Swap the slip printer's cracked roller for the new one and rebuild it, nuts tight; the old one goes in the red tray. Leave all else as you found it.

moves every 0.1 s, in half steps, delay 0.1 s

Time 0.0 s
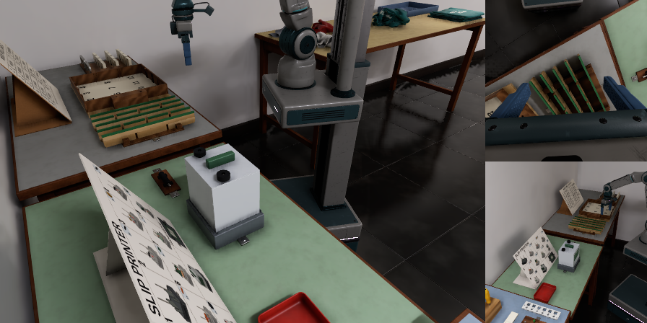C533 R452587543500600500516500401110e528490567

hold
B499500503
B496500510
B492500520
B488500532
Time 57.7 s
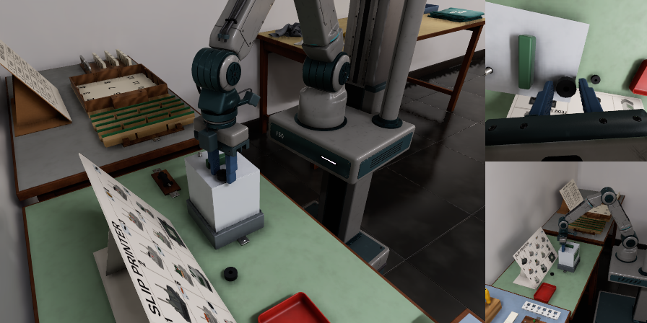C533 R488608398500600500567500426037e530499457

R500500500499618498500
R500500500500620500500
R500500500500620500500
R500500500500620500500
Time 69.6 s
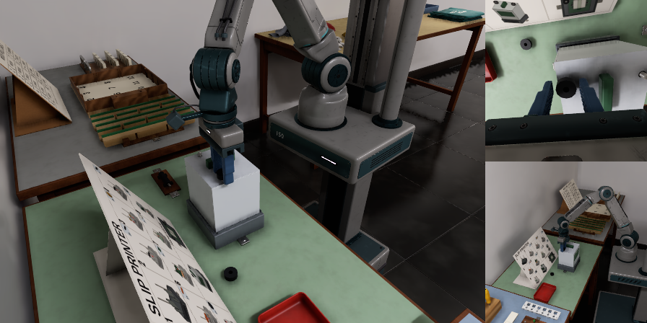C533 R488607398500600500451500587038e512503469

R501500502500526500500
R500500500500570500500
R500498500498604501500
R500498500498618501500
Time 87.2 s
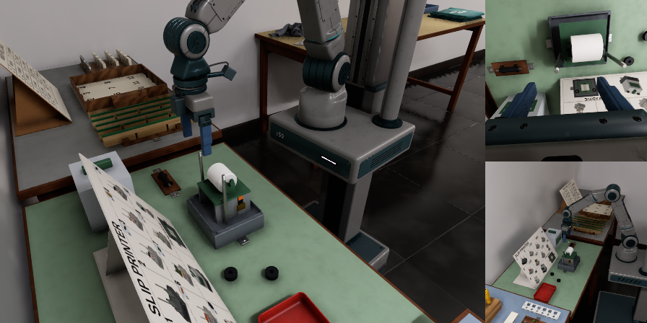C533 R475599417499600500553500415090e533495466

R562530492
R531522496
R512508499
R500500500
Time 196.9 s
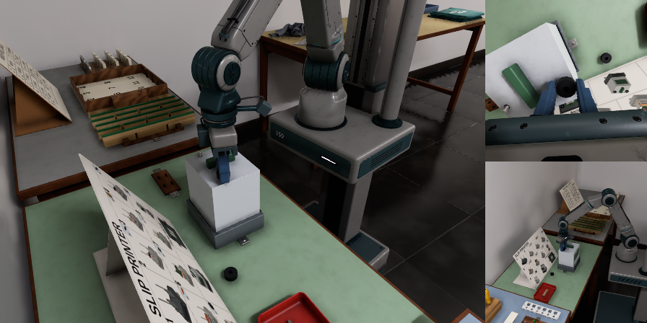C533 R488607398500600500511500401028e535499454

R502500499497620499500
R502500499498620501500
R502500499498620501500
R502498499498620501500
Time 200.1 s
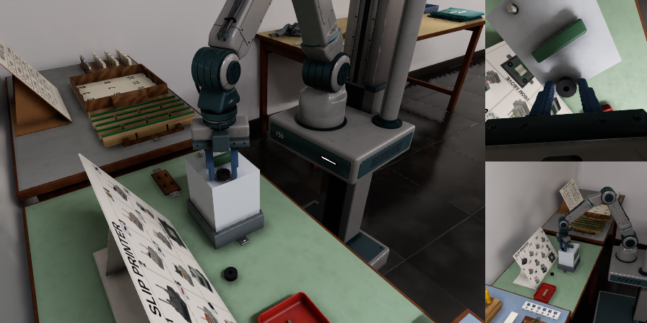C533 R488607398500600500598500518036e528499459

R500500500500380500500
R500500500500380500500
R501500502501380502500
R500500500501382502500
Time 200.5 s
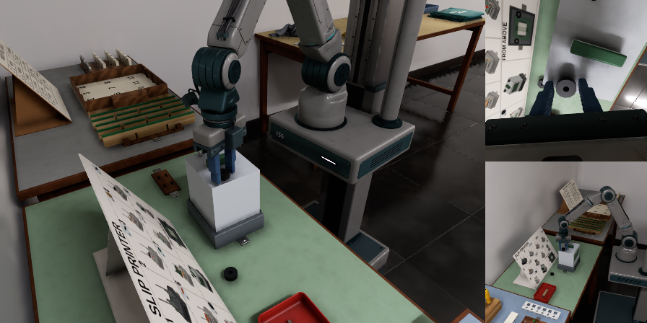C533 R488607398500600500552500586036e523500463

R500500500500382500500
R500500500500380500500
R498500501500388500500
R500500500500426500500
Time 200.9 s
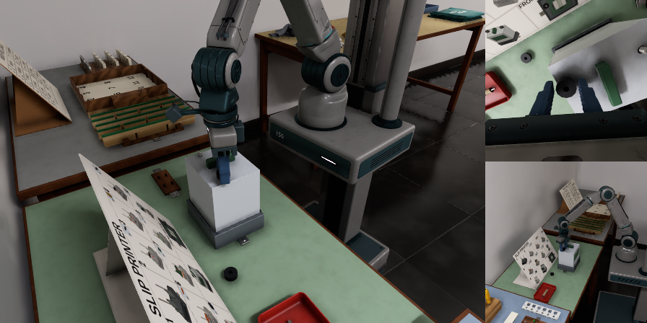C533 R488607398500600500471500596036e518501466

hold
hold
hold
R500500500500500500463
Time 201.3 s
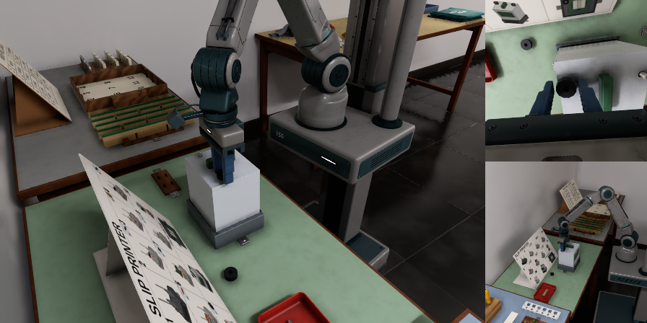C533 R488607398500600500451500587036e516501467

hold
hold
hold
R500500500500526500500
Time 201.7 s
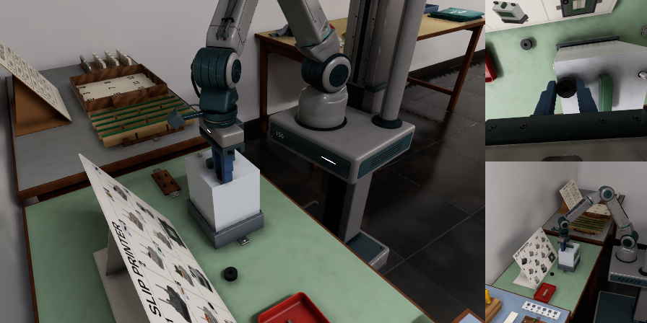C533 R488607398500600500451500587028e516501467

R500500500500570500500
R500500500500604500500
R500500500500618500500
R500500500500620500500
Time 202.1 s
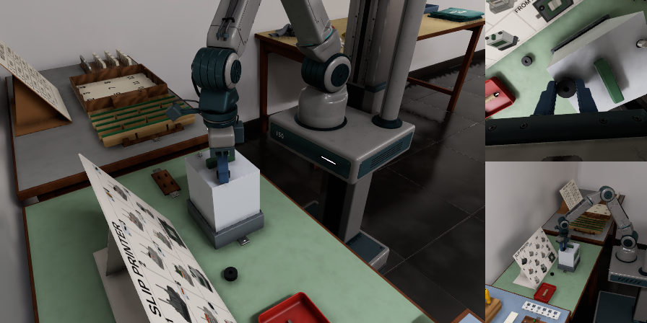C533 R488607398500600500499500600028e519501465

R500500500500620500500e530494480
R500500500499620498500
R500500500498620501500
R500500500498620501500
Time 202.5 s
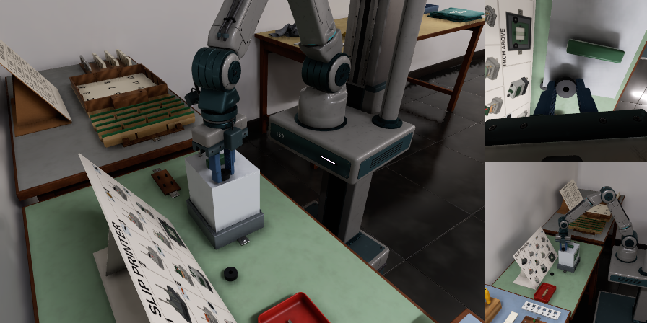C533 R488607398500600500574500567028e524500462

R500500500500618500500
R500500500498620501500
R500500500498620501500
R500500500497620499500
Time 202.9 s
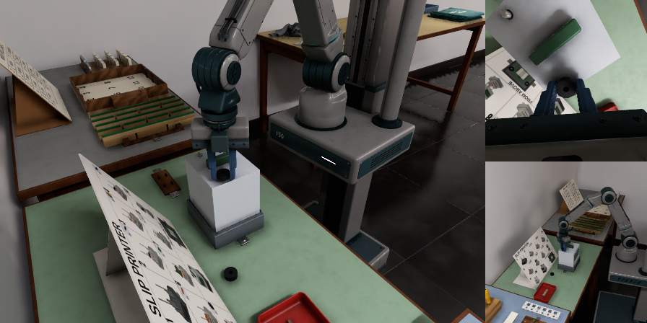C533 R488607398500600500599500490028e529499459

R500500500500620500500
R500500500500620500500
R500500500499620498500
R500500500500618500500
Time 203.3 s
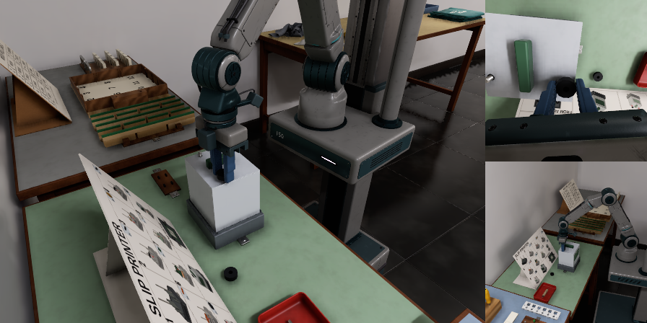C533 R488607398500600500559500419028e533499456

R500500500500620500500
R500500500497620499500
R500498500498620501500
R500498500498620501500
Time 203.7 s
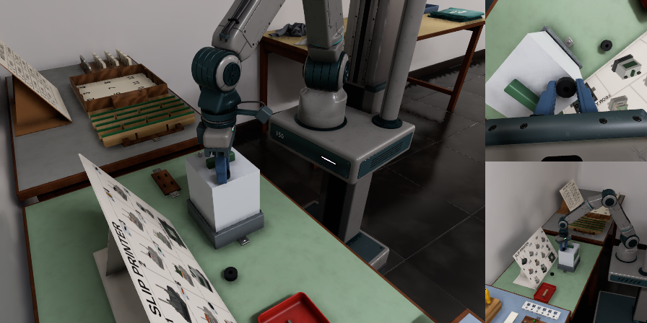C533 R488608398500600500479500402028e537499452

R500498500497620499500
R500498500497620499500
R500498500498620501500
R500498500500620500500e529508475
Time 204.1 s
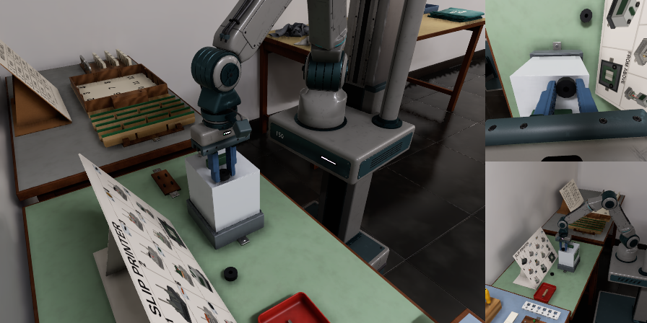C533 R488608398500600500413500450028e541500449

R500498500500618500500
R500498500500594500510
R500498500500550500509
hold
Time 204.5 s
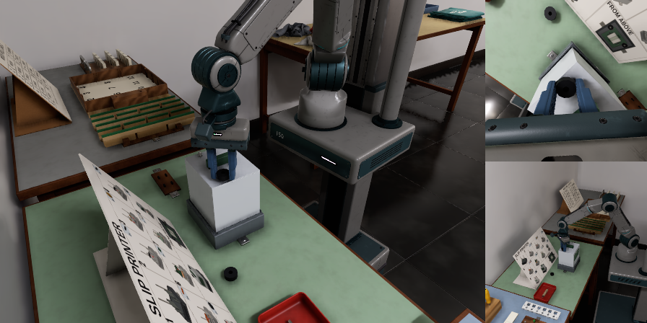C533 R488607398500600500402500520038e546502444

hold
R500502500500474500500
R500502500500430500500
R498500501500396500500
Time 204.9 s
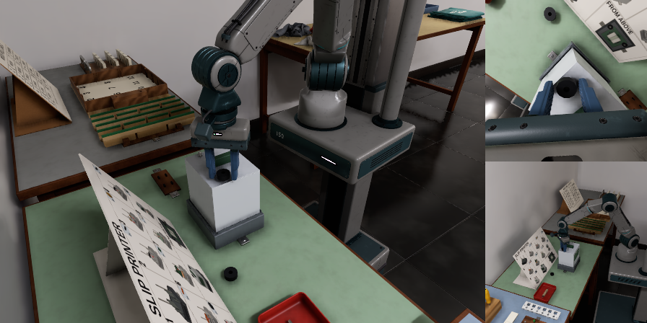C533 R488608398500600500401500510037e546502444

R498498501500382500500
R500498500500380500500
R500500500498380501500
R500500500500380500500
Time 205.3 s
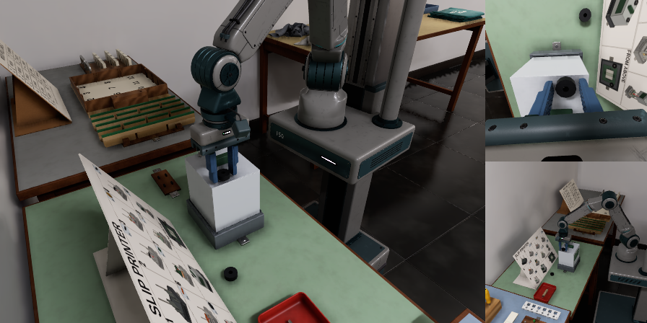C533 R488607398500600500424500435037e541500448

R500500500500380500500
R500500500500380500500
R501500502500380500500
R501500502501380502500
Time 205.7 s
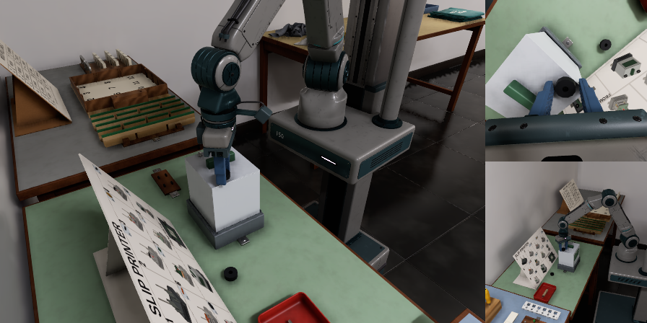C533 R488608398500600500498500400037e537499452

R500500500501382502500
R500500500500382500500
R500500500500380500500
R500500500500380500500
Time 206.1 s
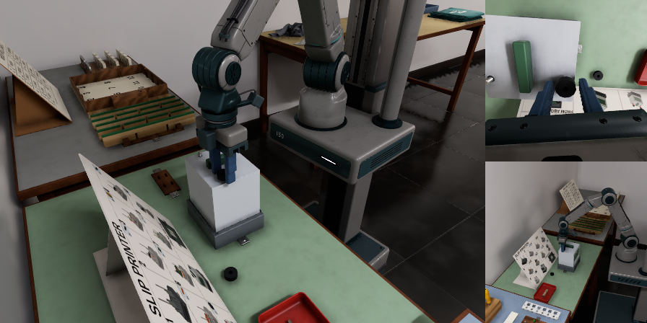C533 R488607398500600500573500431037e533499456

R500500500501380502500
R498500501500380500500
R500500500502380499500
R500500500502382499500
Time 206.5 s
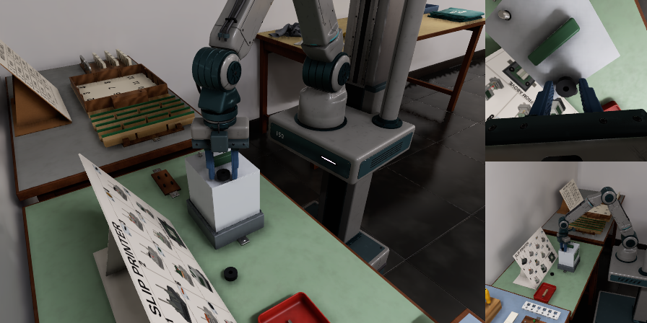C533 R488607398500600500600500509037e528499459

R500500500501382502500
R498500501500380500500
R501500502500380500500
R500500500500380500500
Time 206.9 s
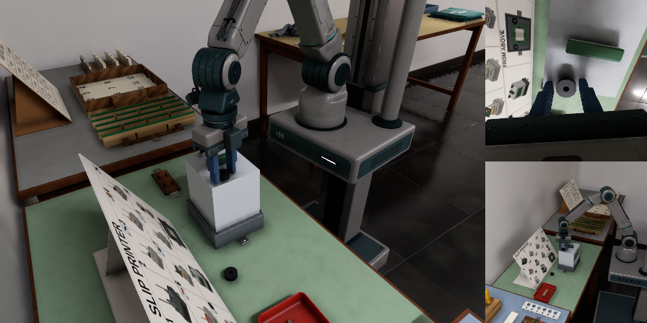C533 R488607398500600500560499580037e524500462

R500500500500380500500
R500500500500380500500
R500502500500382500500
R500500500500406500500
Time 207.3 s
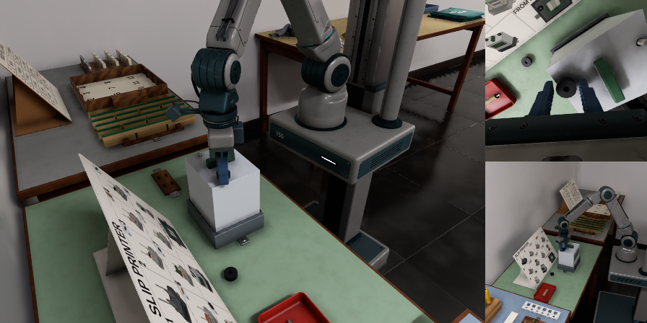C533 R488607398500600500481500598037e519501465

R500500500500450500500
R500500500
hold
hold
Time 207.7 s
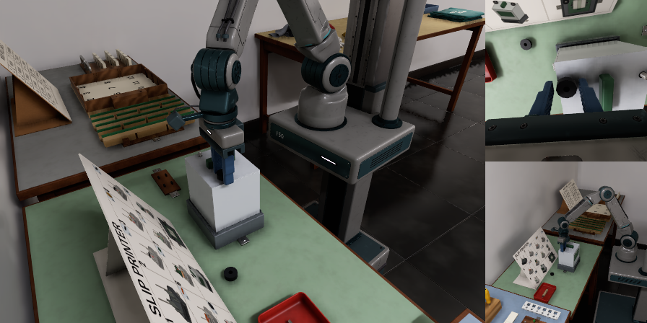C533 R488607398500600500451500587037e516502467

R498500501500500500463
hold
hold
hold
R500500500500508500500
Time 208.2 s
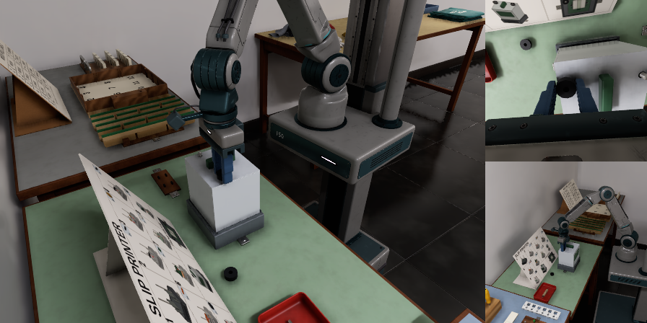C533 R488608398500600500450500587029e516502467

R500500500500548500500
R500500500500590500500
R500500500500614500500
R500500500500618500500
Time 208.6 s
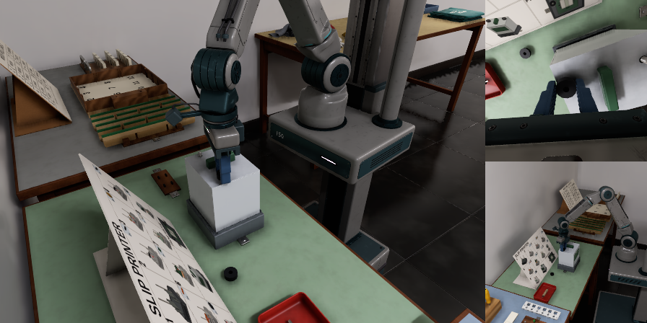C533 R488608398500600500479500598029e518501466

R500500500498620501500
R500500500498620501500
R500500500498620501500
R500498500498620501500
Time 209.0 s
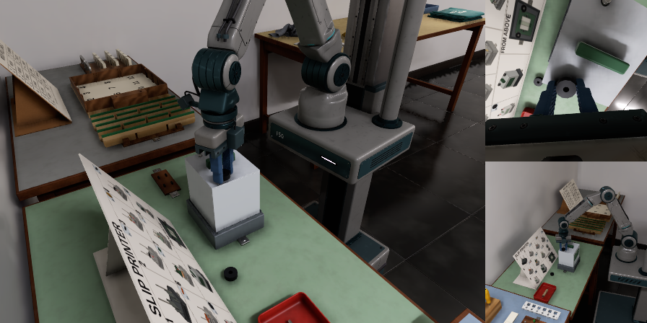C533 R488608398500600501559500581029e523500462

R500498500498620501500
R500498500498620501500
R500498500498620501500
R500498500498620501500
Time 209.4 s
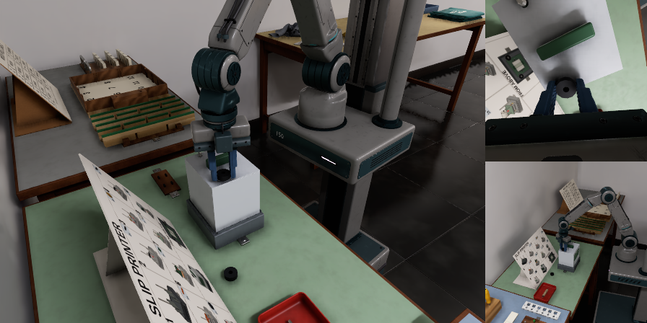C533 R488608398500600500599500511029e527499459

R499498498498620501500e528498481
R499498498498618501500
R499498498498618501500
R499498498498620501500
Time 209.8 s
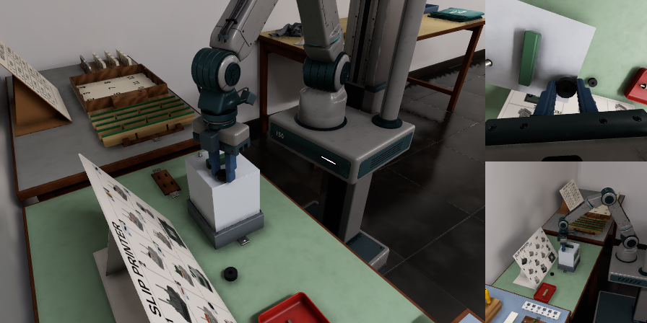C533 R488608398500600500575500433029e532499456

R499498498498620501500
R500498500500620500500
R500498500500620500500
R500498500498620501500
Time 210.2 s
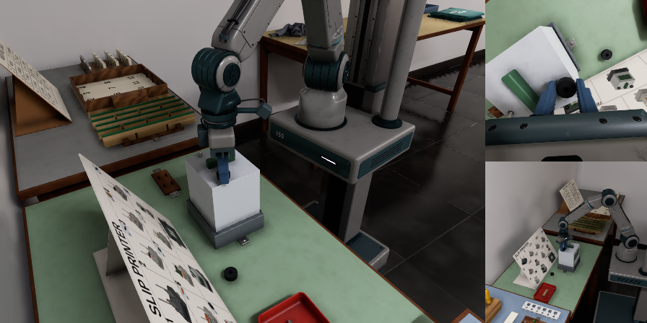C533 R488608398500600500500500400029e536499452

R500498500498620501500
R500498500500620500500
R500498500500620500500
R500498500498620501500
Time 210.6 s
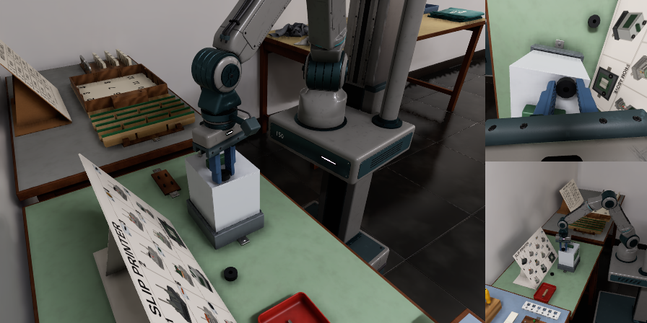C533 R488608398500600500426500433029e541500449

R500498500498620501500
R500498500498612501510
R500498500498572501508
R500498500500530500500
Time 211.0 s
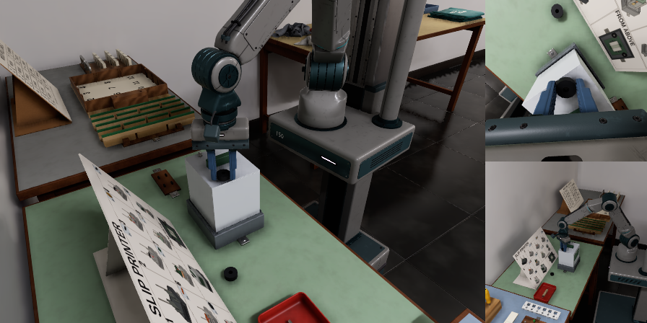C533 R488608398500600500400500509034e545502445

hold
R500502500500492500500
R500500500500452500500
R501500502500410500500
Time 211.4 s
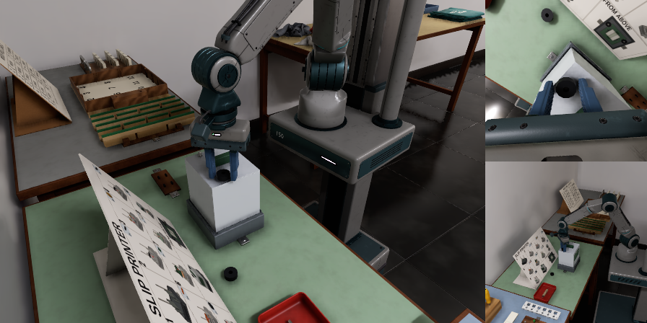C533 R488608398500600500402500520037e546502444

R498500501500386500500
R498500501500380500500
R500498500500380500500
R500500500500380500500
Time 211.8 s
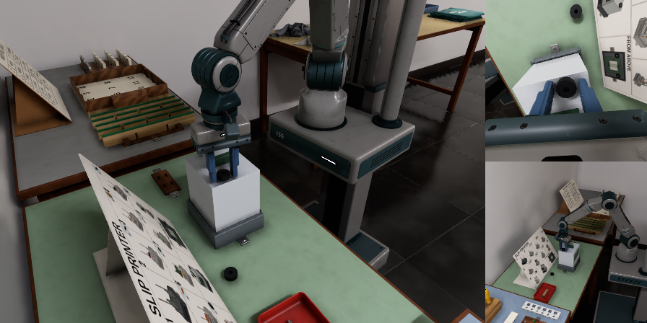C533 R488608398500600500412500452037e542501448

R500500500500380500500
R500500500500380500500
R500498500500382500500
R501500502500382500500
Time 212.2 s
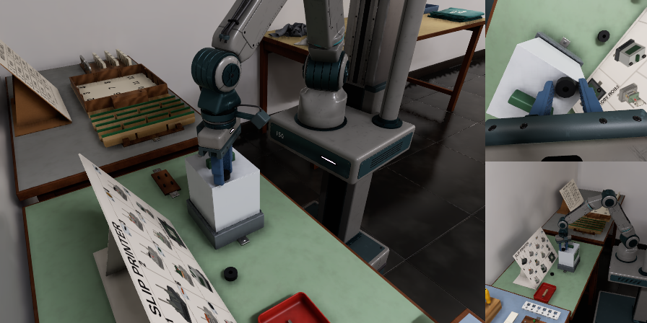C533 R488608398500600500477500403037e537500452

R500500500500380500500
R500500500500380500500
R498500501500380500500
R498500501501380502500
